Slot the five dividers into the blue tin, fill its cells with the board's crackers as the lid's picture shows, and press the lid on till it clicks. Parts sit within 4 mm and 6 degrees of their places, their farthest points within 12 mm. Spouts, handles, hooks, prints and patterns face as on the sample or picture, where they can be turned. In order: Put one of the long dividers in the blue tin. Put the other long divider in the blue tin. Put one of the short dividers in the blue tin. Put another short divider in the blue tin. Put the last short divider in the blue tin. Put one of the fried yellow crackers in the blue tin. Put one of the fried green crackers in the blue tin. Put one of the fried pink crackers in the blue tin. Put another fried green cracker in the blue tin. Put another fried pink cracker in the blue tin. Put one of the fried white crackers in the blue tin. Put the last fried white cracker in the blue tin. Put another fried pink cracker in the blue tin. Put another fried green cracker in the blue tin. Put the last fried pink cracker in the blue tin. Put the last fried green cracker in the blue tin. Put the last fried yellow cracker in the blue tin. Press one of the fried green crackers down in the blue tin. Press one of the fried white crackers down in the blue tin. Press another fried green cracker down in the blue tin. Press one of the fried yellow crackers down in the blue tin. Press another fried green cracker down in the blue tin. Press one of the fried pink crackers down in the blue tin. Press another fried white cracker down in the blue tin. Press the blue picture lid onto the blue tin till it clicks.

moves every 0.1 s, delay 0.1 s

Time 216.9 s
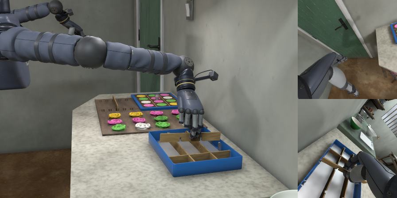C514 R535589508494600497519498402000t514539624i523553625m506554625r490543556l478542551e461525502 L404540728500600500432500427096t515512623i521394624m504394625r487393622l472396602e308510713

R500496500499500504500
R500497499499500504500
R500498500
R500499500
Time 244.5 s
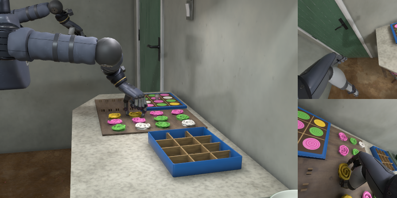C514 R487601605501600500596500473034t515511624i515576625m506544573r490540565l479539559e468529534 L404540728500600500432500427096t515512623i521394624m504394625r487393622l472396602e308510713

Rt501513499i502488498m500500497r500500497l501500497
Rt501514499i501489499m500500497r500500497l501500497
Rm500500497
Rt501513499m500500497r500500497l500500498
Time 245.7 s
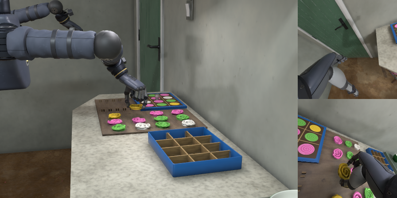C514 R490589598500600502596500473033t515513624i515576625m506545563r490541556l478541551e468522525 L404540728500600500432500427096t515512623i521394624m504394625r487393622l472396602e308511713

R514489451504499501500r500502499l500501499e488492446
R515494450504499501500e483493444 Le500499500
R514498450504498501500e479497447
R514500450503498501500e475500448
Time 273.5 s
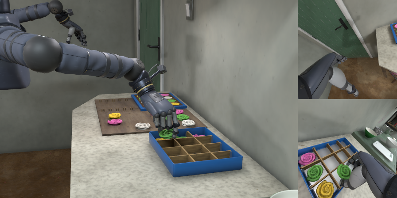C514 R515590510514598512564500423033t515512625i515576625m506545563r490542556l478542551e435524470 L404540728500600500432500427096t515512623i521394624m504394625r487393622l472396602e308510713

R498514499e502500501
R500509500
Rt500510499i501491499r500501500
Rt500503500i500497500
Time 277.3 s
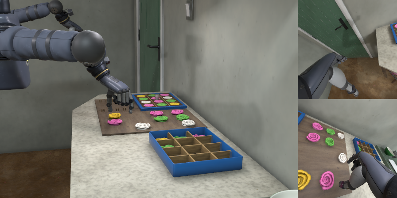C514 R472587573501600501596500473043t515507625i515587626m506543574r490540566l478540559e461522502 L404540728500600500432500427096t515512623i521394624m504394625r487393622l472396602e308510713

R486508521499494501500
R492508512499496500500
R496505505
hold
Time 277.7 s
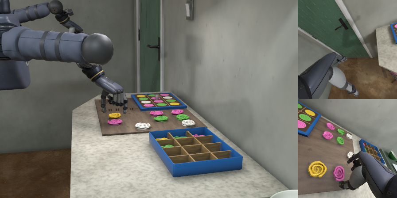C514 R467590580500600499598500480043t515507625i515587626m506543574r490540566l478540559e464525509 L404540728500600500432500427096t515512623i521394624m504394625r487393622l472396602e308510713

hold
hold
R501506500
R501512500
R501518499501500500500
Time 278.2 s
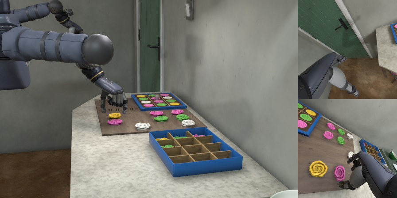C514 R467592580500600499598500479043t515507625i515587626m506543574r490540566l478540559e464526510 L404540728500600500432500427096t515512623i521394624m504394625r487393622l472396602e308510713

R501520499e500507500
R501518500
R500512500
R499506500
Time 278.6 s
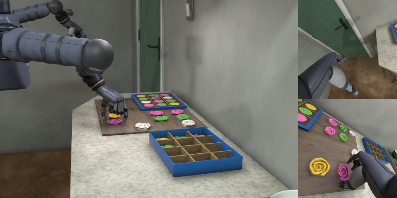C514 R468600580500600500598500479043t515507625i515587626m506543574r490540566l478540559e464529510 L404540728500600500432500427096t515512623i521394624m504394625r487393622l472396602e308511713

hold
R500500500
Rt500502500i500496500
Rt500503500
Rt500503500i500496500
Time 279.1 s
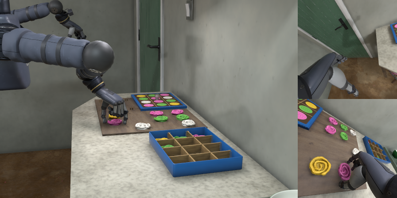C514 R468601580500600500598500479041t515508625i515584626m506543574r490540566l478540559e464530510 L404540728500600500432500427096t515512623i521394624m504394625r487393622l472396602e308511713

Rt500503500i500495500
Rt500503500i500495500
Rt500503500i500495500
Rt500503500i500495500
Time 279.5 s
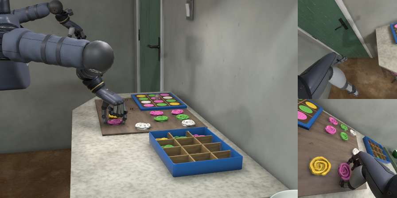C514 R468601580500600500598500479035t515511625i515579626m506543574r490540566l478540559e464530510 L404540728500600500432500427096t515512623i521394624m504394625r487393622l472396602e308511713

Rt500504500i500495500
Rt500503500i500497500
Rt501507499i501493499m500500498r500500497l501500499
Rt501511499i501489498m500500497l501500497
Rm500500497r500500497
Rt501513499i501488498m500500497r500500497
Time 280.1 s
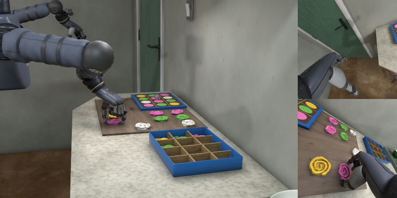C514 R468601580500600500598500479032t515512624i515576625m506543571r490540564l479540557e464530510 L404540728500600500432500427096t515512623i521394624m504394625r487393622l472396602e308511713

Rm500500497r500500497l500500498
Rm500500497l500500498
R500499500m500500497r500500497l500501498
R500492500
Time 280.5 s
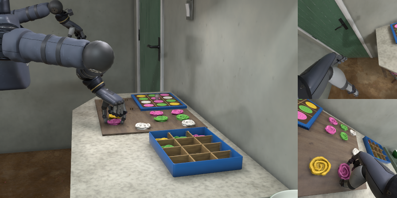C514 R468601580500600500598500479032t515513625i515576625m506543567r490540560l479540554e464530510 L404540728500600500432500427096t515512623i521394624m504394625r487393622l472396602e308511713

R501483499m500500497r500501497l500501498
R507474492501501500500
R516469484
R526475473502500500500m500501498r500501499l500501498e483481460
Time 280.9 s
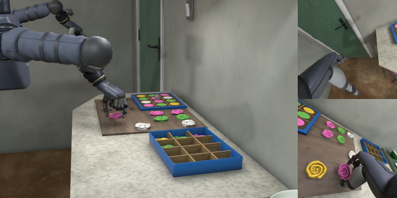C514 R471590576500600501598500479032t515513625i515576625m506543565r490541558l478541552e462524504 L404540728500600500432500427096t515512623i521394624m504394625r487393622l472396602e308511713

R534483464503500500500e475485452
R538491459503500499500e471492453
R539496459503500499500m500501499r499501499
R540499459504500499500
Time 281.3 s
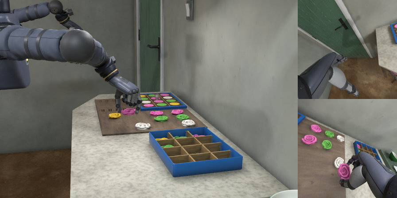C514 R487586560501600505598501479033t515513625i515576625m506545563r490542557l478542551e450520484 L404540728500600500432500427096t515512623i521394624m504394625r487393622l472396602e308510713

R540499459504500499500
R539500459503500499500
R539500459503500499500
R539500460503501499500
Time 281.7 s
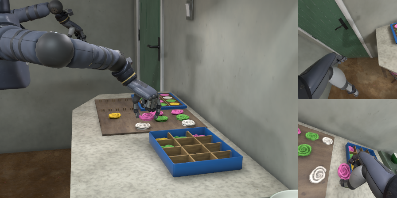C514 R504586543501599511598501479033t515513625i515576625m506545562r490542556l478542551e439521473 L404540728500600500432500427096t515512623i521394624m504394625r487393622l472396602e308510713

R539501460503501498500e489499490
R539501460503500498500e492499493
R539501460503500499500e496500496
R535503463503500499500
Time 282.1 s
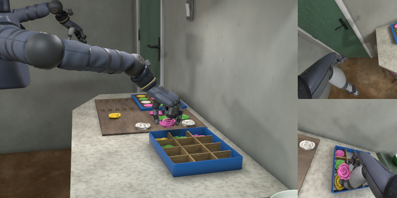C514 R521586525503599515598501479033t515513625i515576625m506545562r490542556l478542551e436521470 L404540728500600500432500427096t515512623i521394624m504394625r487393622l472396602e308510713

R530504469503500499500
R521505478
R513505487501501499500
R506503494
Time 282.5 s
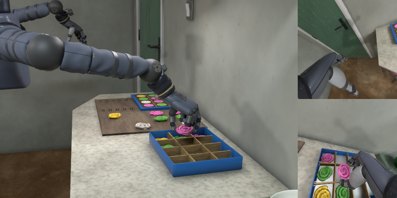C514 R531588515504598519598501478033t515513625i515576625m506545562r490542556l478542551e437522471 L404540728500600500432500427096t515512623i521394624m504394625r487393622l472396602e308510713

hold
hold
hold
R501507499
R502514499
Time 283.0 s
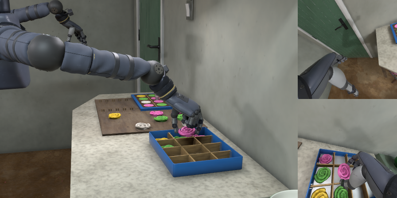C514 R532589515504598519598500478033t515513625i515576625m506545562r490542556l478542551e437523472 L404540728500600500432500427096t515512623i521394624m504394625r487393622l472396602e308510713

R502516499500499500500t500513498r500501499
R501514500e503500502
R500508500
Rt500509499i501491499
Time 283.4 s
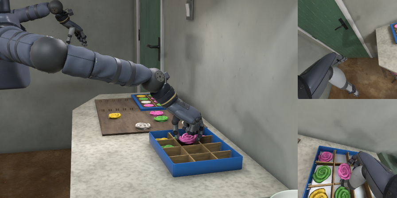C514 R532595514504598519598500479033t515513624i515576625m506545562r490543556l478542551e439523473 L404540728500600500432500427096t515512623i521394624m504394625r487393622l472396602e308510713

Rt500503500i500497500
R500501500t501499500i500501500
Rt501498500i500502500
Rt500497500i500503500
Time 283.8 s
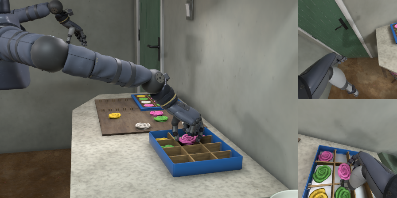C514 R532595514504598519598500479035t514512624i515578625m506545562r490543556l478542551e439523473 L404540728500600500432500427096t515512623i521394624m504394625r487393622l472396602e308510713

Rt500496500i500504500
Rt500495500i500507500m500499505r500498504l500498504
Rt500499500i500509500m500498507r500499503l500499503
Ri500509500m500499508r500498507l501498506
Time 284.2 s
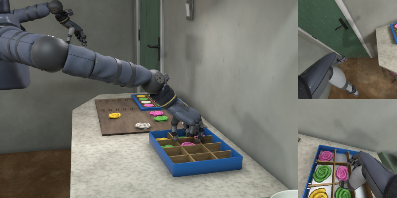C514 R532595514504598519598500479040t515507624i515581625m506544565r490542558l478541552e439523473 L404540728500600500432500427096t515512623i521394624m504394625r487393622l472396602e308510713

Rm500500506r500499504
Ri500505499m500500505l500500503
Rr500500502l500500502
Ri500502499r500500502
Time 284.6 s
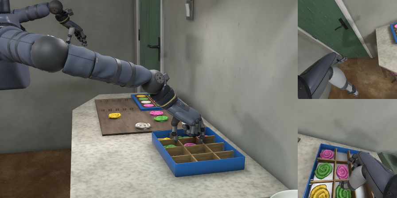C514 R532595514504598519598500479042t515508624i515588625m506543573r490540563l478540557e439523473 L404540728500600500432500427096t515512623i521394624m504394625r487393622l472396602e308510713

Ri500498500r500500502
Ri500496501r500500502l501500501
Rr500500502
hold
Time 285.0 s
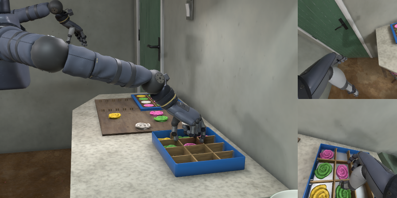C514 R532595514504598519598500479042t515508624i515587625m506543574r490540565l479539559e439523473 L404540728500600500432500427096t515512623i521394624m504394625r487393622l472396602e308510713

Ri500498500l500500501
hold
hold
hold
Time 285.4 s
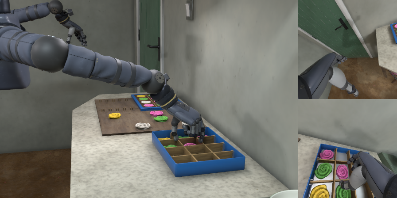C514 R532595514504598519598500479041t515508624i515584625m506543574r490540566l478539560e439523473 L404540728500600500432500427096t515512623i521394624m504394625r487393622l472396602e308510713

hold
R500493500
R500485502
R501481512499503500500
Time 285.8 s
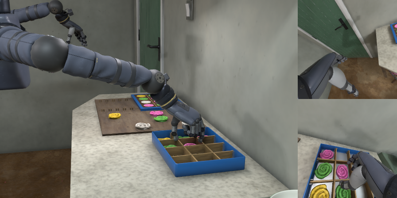C514 R532593514504598519598500479040t515508624i515584625m506543574r490540566l478539560e438523472 L404540728500600500432500427096t515512623i521394624m504394625r487393622l472396602e308510713

R503481525497505500500t500498500i500503500
R505485540496507501500
R506492548496509502500
R506496553496510502500e533494538
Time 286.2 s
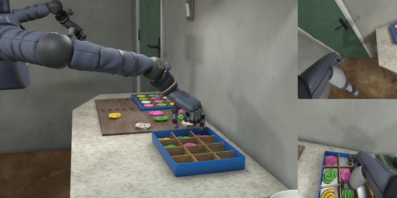C514 R534586527504599514596500471043t515507624i515587625m506543574r490540566l478539560e447521480 L404540728500600500432500427096t515512623i521394624m504394625r487393622l472396602e308510713

R506498553495510502500e532494542
R507499552495510501500e531497547
R506501552496510502500e529499552
R506502552496510502500e525500555
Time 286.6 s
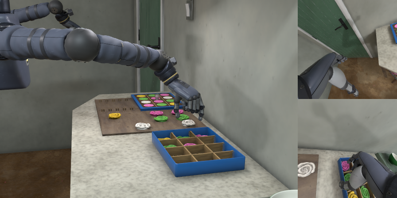C514 R536586549504600507590500456044t515507624i515587625m506543574r490540566l478539560e460519501 L404540728500600500432500427096t515512623i521394624m504394625r487393622l472396602e308510713

R506503551496510502500e521502558
R505505545496508502500
R504506537497507502500
R503508524498505501500
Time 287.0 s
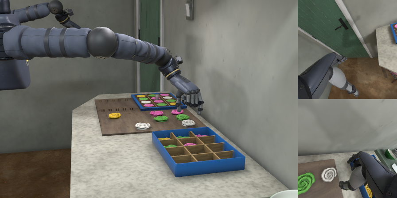C514 R539587570501600501583500445044t515507624i515587625m506543574r490540566l478539560e467521524 L404540728500600500432500427096t515512623i521394624m504394625r487393622l472396602e308510713

R502508514
R501505505500501500500
R500502501
hold
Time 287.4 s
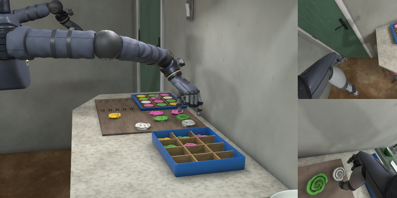C514 R540590575500600500581500441044t515507624i515587625m506543574r490540566l478539560e468523529 L404540728500600500432500427096t515512623i521394624m504394625r487393622l472396602e308510713

hold
R499505500
R499512501
R499518501
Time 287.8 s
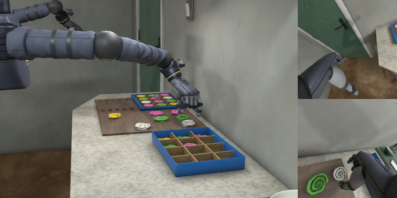C514 R539593575500600500581500441044t515507624i515587625m506543574r490540566l478539560e468525529 L404540728500600500432500427096t515512623i521394624m504394625r487393622l472396602e308510713

R499520501
R499518500
R500513500
R500507500
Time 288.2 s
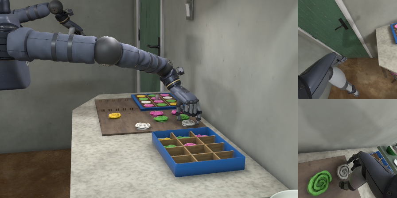C514 R539600575500600500581500441044t515507624i515587625m506543574r490540566l478539560e468529531 L404540728500600500432500427096t515512623i521394624m504394625r487393622l472396602e308510713

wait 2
Rt500505500i500496500
Rt500506500i500495500
Ri500495500
Rt500504500i500495500
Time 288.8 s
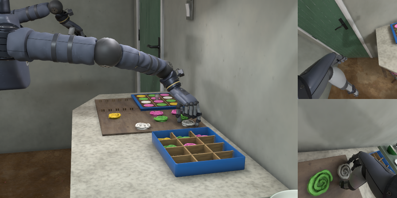C514 R539601576500600500581500441037t515511624i515583625m506543574r490540566l478539560e468529531 L404540728500600500432500427096t515512623i521394624m504394625r487393622l472396602e308510713

Rt500503500i500495500
Rt500503500i500495500
Rt501500500i500499500
Rt501505500i501495500m500500499r500500499l501500499
Rt501510499i501491499m500500497r500500497l501500497
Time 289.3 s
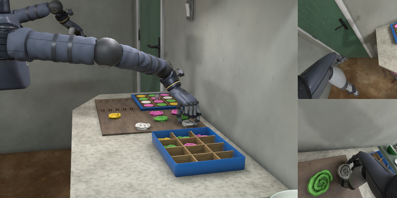C514 R539600576500600500581500441034t515513624i515579625m506543574r490540566l479539560e468529531 L404540728500600500432500427096t515512623i521394624m504394625r487393622l472396602e308510713

Rt500512499i501489499
Rt500513499i501488499m500500497r500500497
Rm500500497r500500497l500500498
Ri501488498m500500497l500500498
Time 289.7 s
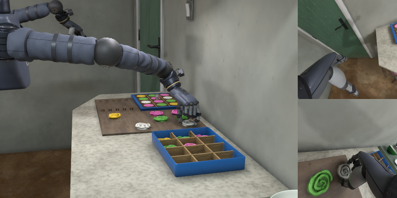C514 R539600576500600500581500441031t515515624i515578626m506543570r490540562l479540556e468529531 L404540728500600500432500427096t515512623i521394624m504394625r487393622l472396602e308510713

Rm500500497r500500497l500500498
Rm500500497r500500497l501501498
R500499500
R500493500m500500497r500501497l500501498e500492499
